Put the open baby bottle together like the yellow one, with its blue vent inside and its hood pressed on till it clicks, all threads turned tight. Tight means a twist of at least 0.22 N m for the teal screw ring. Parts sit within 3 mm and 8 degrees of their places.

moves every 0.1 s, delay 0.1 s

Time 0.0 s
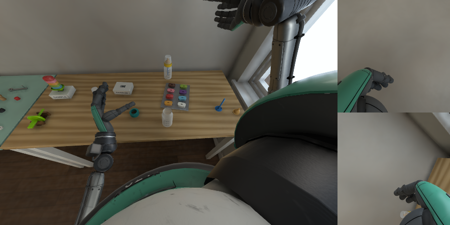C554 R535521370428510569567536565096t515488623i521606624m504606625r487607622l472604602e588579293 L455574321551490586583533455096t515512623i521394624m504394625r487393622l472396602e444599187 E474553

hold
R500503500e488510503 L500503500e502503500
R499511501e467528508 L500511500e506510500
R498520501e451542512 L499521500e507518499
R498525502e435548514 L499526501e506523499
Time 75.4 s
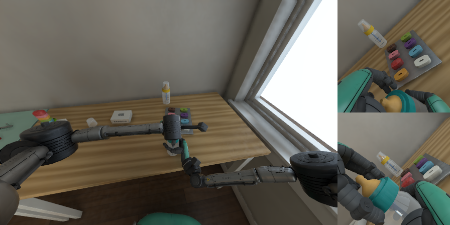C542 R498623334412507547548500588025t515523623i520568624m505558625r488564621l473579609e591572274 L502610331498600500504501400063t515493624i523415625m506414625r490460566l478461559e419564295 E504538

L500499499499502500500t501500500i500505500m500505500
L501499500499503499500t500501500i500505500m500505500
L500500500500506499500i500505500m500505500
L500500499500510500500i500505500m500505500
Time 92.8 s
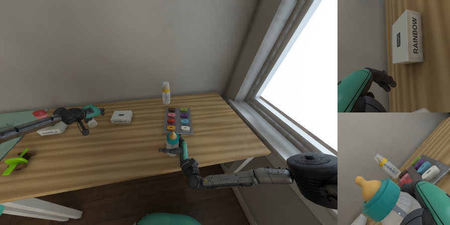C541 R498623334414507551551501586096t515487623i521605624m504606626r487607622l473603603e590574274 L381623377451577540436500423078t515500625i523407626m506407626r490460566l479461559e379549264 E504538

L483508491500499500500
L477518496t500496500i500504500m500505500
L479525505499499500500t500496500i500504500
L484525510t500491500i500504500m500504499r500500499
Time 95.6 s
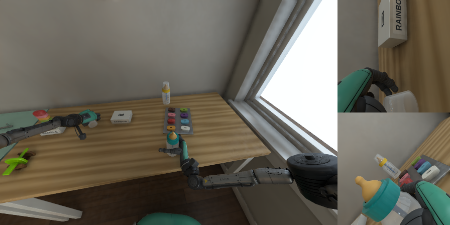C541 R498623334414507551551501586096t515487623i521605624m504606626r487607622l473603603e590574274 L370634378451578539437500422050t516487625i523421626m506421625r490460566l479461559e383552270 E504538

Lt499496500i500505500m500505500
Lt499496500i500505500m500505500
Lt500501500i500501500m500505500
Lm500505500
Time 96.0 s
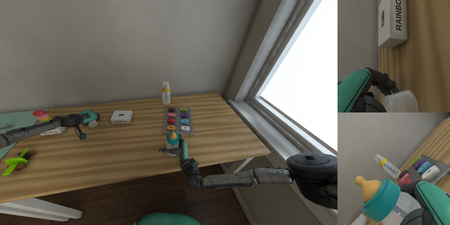C541 R498623334414507551551501586096t515487623i521605624m504606626r487607622l473603603e590574274 L370634378451578539437500422043t515485625i524425626m506428626r490460566l479461559e383552270 E504538

Lt501492499i500504499m500503499r500500499
Lt501479496i499510498m500506497r500500497l500499498
Lt502469493i499514497m500510496l501500497
L500497500t502470492i499514497m499512496r500500497l501500497
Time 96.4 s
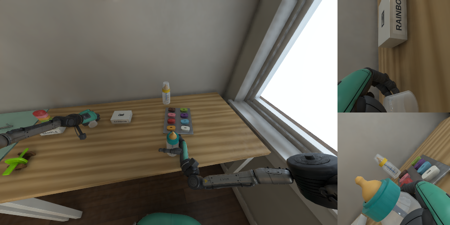C541 R498623334414507551551501586096t515487623i521605624m504606626r487607622l473603603e590574274 L370634378451578539437500422039t515482624i524427625m507429625r490460564l479461558e383552270 E504538

L501488499500501500500t502471492i498516496m499514495r500500497l501500498
L505477498500503500500i498517496r500500497l500500498
L516467493500505500500r500500497l500500498
L528462489501508500500r500500497l500500498
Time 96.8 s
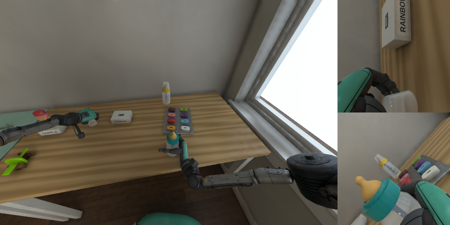C542 R498623334414507551551501586096t515487623i521605624m504606626r487607622l473603603e590574274 L371629378452578540435500424036t515480624i523428625m506430625r490460561l479461555e380548267 E504538

L538464484501510500500
L544468482500511500500m500513496r500499497l500499498
L547473481499511500500
L548475481499512500500
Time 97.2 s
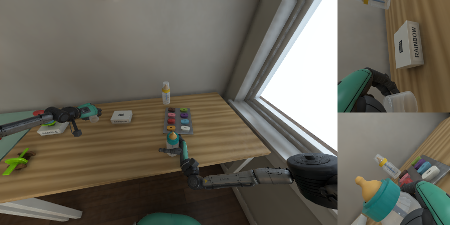C541 R498623334414506551551501586096t515487623i521605624m504606626r487607622l473603603e590574274 L386615372457577547426500433035t515480624i524428625m506430625r490460558l479460553e375542258 E504538

L549478480500513500500r500499499l500499499
L549479480500514499500
L549480480500514499500
L549481480499514500500r499499499l500499499
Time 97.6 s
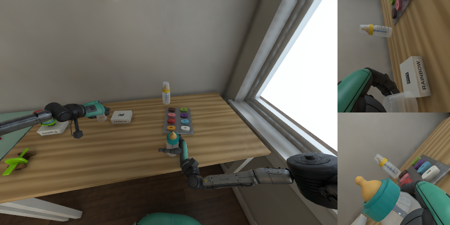C541 R498623334414507551551501586096t515487623i521605624m504606626r487607622l473603603e590574274 L406606364466577554415500447035t515480624i524428625m507430625r490459557l478459552e373539253 E504538

L550482480499514500500
L550482480500514500500
L549483480500514499500
L549484480500515499500
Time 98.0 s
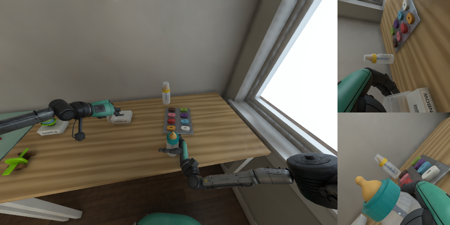C541 R498623334414507551551501586096t515487623i521605624m504606626r487607622l473603603e590574274 L428598356478577560406499466035t515480624i524428625m507430625r490458556l478458551e373538252 E504538

L549485480499515500500e502497509
L550486480499515500500
L550485481500514500500
L550487480500514500500
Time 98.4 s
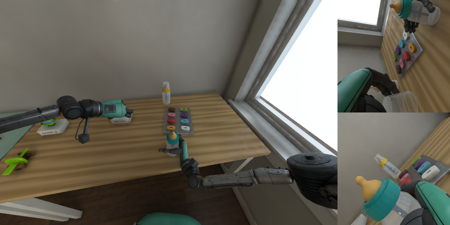C542 R498623334414507551551501586096t515487623i521605624m504606626r487607622l473603603e590574274 L446593349489578562401499484035t515480624i524428625m507430625r490458556l478458551e374538256 E504538

L550487480500514500500
L550488480500514499500
L550490480500513500500
L551491480500513500500
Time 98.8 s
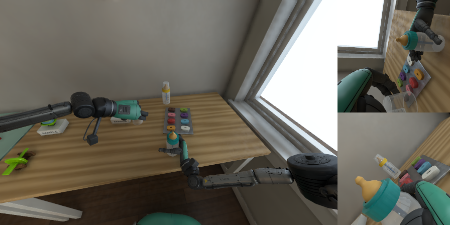C542 R498623334414507551552501586096t515487623i521605624m504606626r487607622l473603603e590574274 L469588340503577563400499505035t515480624i524428625m507430625r490458556l478458551e377539264 E504538

L552492480500513500500
L552494480500512499500e519503531
L551498480500511499500
L549504481500510500500
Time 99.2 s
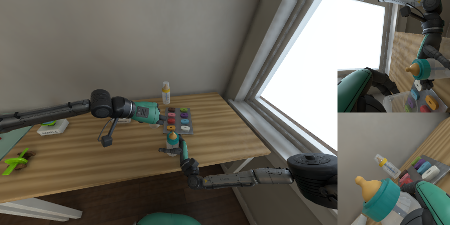C542 R498623334414507551551501586096t515487623i521605624m504606626r487607622l473603603e590574274 L488585333512577562402499520035t515480624i524428625m507430625r490458556l478458551e385541276 E504538

L540516484499509500500
L529525489500508500500
L515527495
L505523497
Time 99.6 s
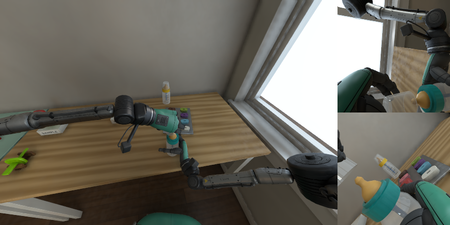C542 R498623334414507551552501586096t515487623i521605624m504606626r487607622l473603603e590574274 L503592327519578560405499531035t515480624i524428625m507430625r490458556l478458551e392546284 E504538

L500514499
hold
Lt504472492i498515496r500499500
hold
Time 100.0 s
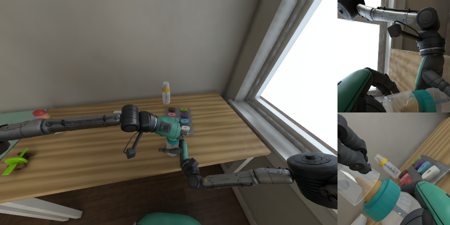C542 R498623334414507551551501586096t515487623i521605624m504606626r487607622l473603603e590574274 L503597327519577560405499532037t514482624i524428625m507430625r490458556l478458551e393548284 E504538

hold
hold
hold
hold
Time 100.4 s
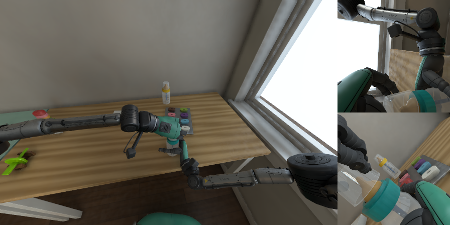C542 R498623334414507551551501586096t515487623i521605624m504606626r487607622l473603603e590574274 L503597327519577560405499532039t516482624i523427625m506430625r490457556l478458551e393548284 E504538

hold
hold
hold
hold
hold
Lt501470492m499513495
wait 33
L500502506493500501500
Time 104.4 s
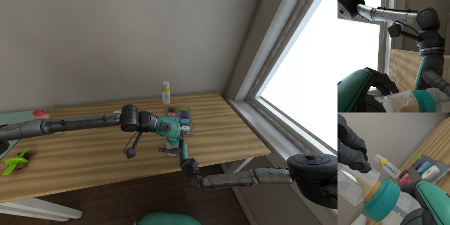C542 R498623334414507551551501586096t515487623i521605624m504606626r487607622l473603603e590574274 L503597327519577560405499532039t515482624i523427625m506429625r490457556l478458551e393548284 E504538

L500504511487500503500
L501505512486500503500
L502504506490500503500
L501503502494500502500e506496506
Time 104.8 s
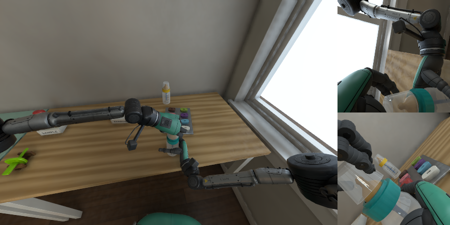C542 R498623334414507551552501586096t515487623i521605624m504606626r487607622l473603603e590574274 L503599330517586548405501532039t515482624i523427625m506429625r490457556l478458551e396546287 E504538

L500501500
L499501499500500500500
L499500498
L499500497502500499500
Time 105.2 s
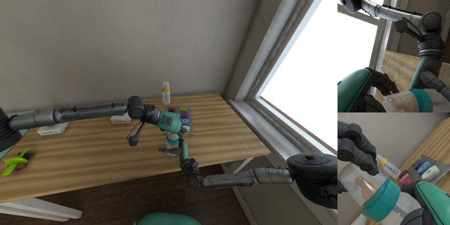C542 R498623334414507551551501586096t515487623i521605624m504606626r487607622l473603603e590574274 L503600330516588545405501532039t515482624i523427625m506429625r490457556l478458551e397545288 E504538

L499500497504500499500
L499502497506500498500
L499503497508500497500
L499504497507500497500
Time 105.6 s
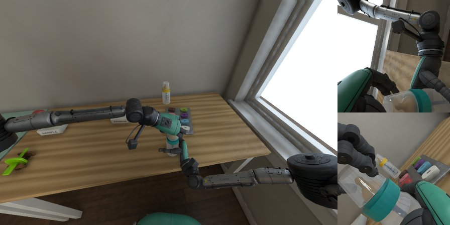C542 R498623334414507551551501586096t515487623i521605624m504606626r487607622l473603603e590574274 L503600329518585550405501532039t515482624i523427625m506429625r490457556l478458551e395546286 E504538

L499504498506500498500t501470492
hold
L500503499
L500502500
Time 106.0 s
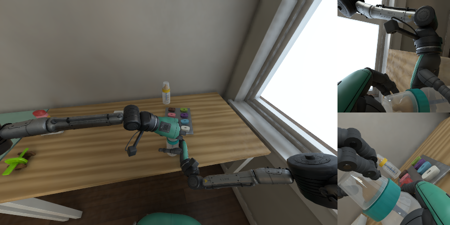C541 R498623334414507551551501586096t515487623i521605624m504606626r487607622l473603603e590574274 L503601329520580556405501532039t513482624i523427625m506429625r490457556l478458551e394548285 E504538

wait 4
Lt504470492
L500503500t505464489i499519495m500517493
L500506500t505463489i498520495
L500509500t506462488
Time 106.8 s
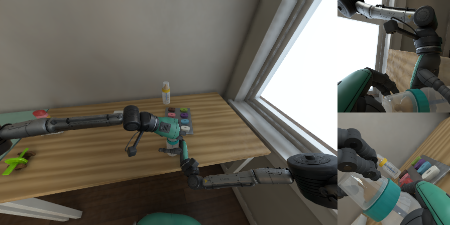C541 R498623334414507551551501586096t515487623i521605624m504606626r487607622l473603603e590574274 L503601329520580557405501532039t513482624i524427625m506430625r490457556l478458551e393548285 E504538

L500511500
L500513501
L499514501
L499515501
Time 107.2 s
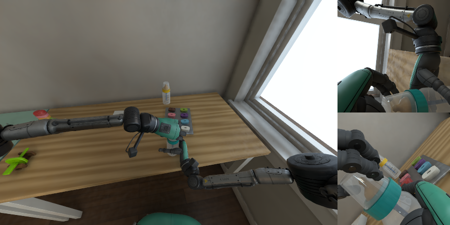C541 R498623334414506551551501586096t515487623i521605624m504606626r487607622l473603603e590574275 L503602329521579557405502532039t511483624i522428625m505430624r490457556l478458551e394549285 E504538

L499515501
hold
hold
hold
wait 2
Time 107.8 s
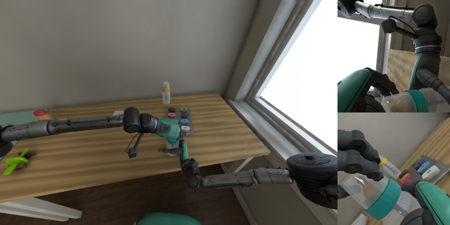C541 R498623334414506551551501586096t515487623i521605624m504606626r487607622l473603603e590574275 L503602329521579557405502532039t510483624i522429625m505430624r490457556l478458551e394549285 E504538

hold
hold
hold
hold
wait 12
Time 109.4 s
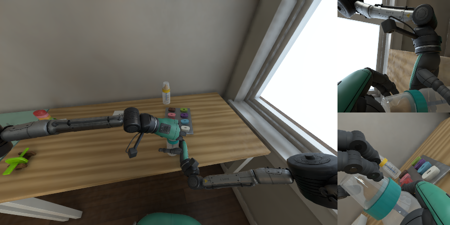C541 R498623334414506551551501586096t515487623i521605624m504606626r487607622l473603603e590574275 L503602329521579557405502532039t509484624i522429625m505430624r490457556l478458551e394549285 E504538

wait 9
R506500498 L499511501t507466492i500515497m500514496
R513500494 L499507501t503485498i500506499m500506499
R520500491 L499505501t500501500i499500500m501500500
R523499489 L499503501t500501500i499499500m500499500
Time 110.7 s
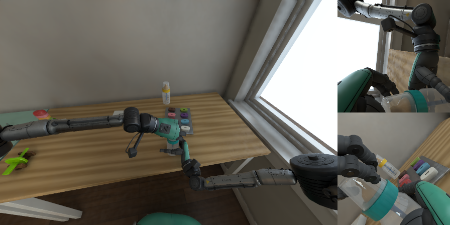C541 R502622332414507551552501586096t515487623i521605624m504606626r487607622l473603603e594573272 L503602329521580557405502532041t509485624i522428625m505430624r490457556l478458551e393548284 E504538

R524498486 L499501501t500501500i500498500m500498500
R523498485 L499499501t501501500i500498500m500498500
R524498486 L499494497t501504500i500496500m500496500
R525498486 L497489493t504507500i501488500m501489500r500502504l500501501
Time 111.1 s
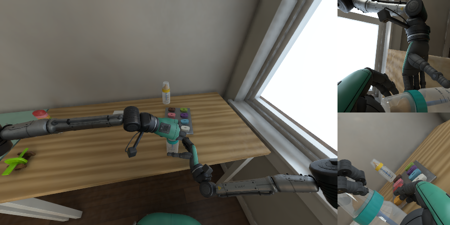C542 R512622326415507551552501586096t515487623i521605624m504606626r487607622l473603603e602570267 L503602328520580556405501532046t509487624i522425625m505427624r490457556l478458551e393548284 E504538

R527495484 L496484488t504508500i501487500m501486500r500501504l501502505
R530493481e522484484 L493481486t504505500i501491500r500502507l500502504
R533490479 L490477484m500495500l501501506
R533488479e526482472 L486475483t502500500i501499500r500501505
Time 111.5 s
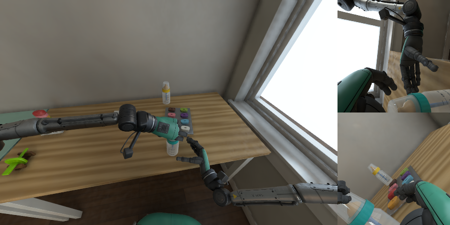C542 R523619318415507551552501586096t515487623i521605624m504606626r487607622l473603603e611563260 L500594323520580556405501532066t514494624i523413625m506413624r490460563l478460556e389545281 E504538

R528488481e523486468 L482474481m500499501r500500502l501501504
R522491485 L480473481r500500502l500500502
R513494491 L481477483l500500501
L484482487
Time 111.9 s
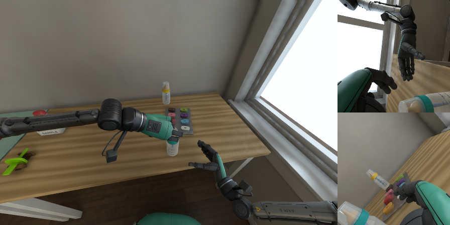C541 R532615313415507551552500586096t515487623i521605624m504606626r487607622l473603603e618559250 L494585317520580556405501532067t515494624i524413625m506412625r490460565l478461559e382540273 E504538

L491490493
hold
hold
hold
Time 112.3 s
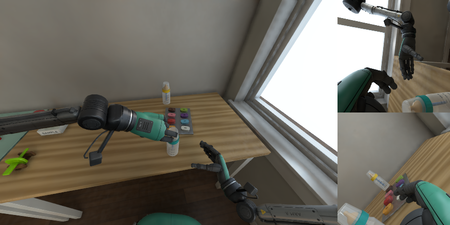C541 R533615312414507551551500586096t515487623i521605624m504606626r487607622l473603603e618559250 L491581314520580556405501532067t515494624i524413625m506412625r490460566l478461559e380539269 E504538

hold
hold
hold
hold
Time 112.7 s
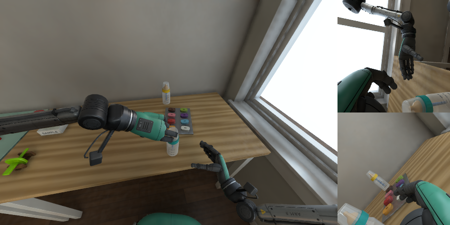C541 R533615312414507551551500586096t515487623i521605624m504606626r487607622l473603603e618559250 L491581314520580556405501532067t515494624i524413625m506412625r490460566l478461559e380539270 E504538

hold
hold
hold
hold
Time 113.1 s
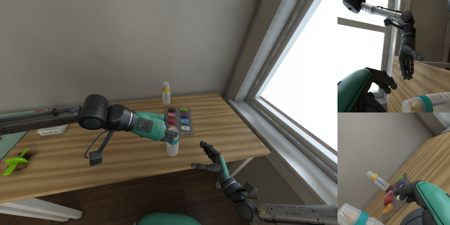C541 R533615312414507551551500586096t515487623i521605624m504606626r487607622l473603603e618559250 L491581314520580556405501532067t515494624i524413625m506412625r490460566l478461559e380539270 E504538

hold
hold
hold
hold
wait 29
done
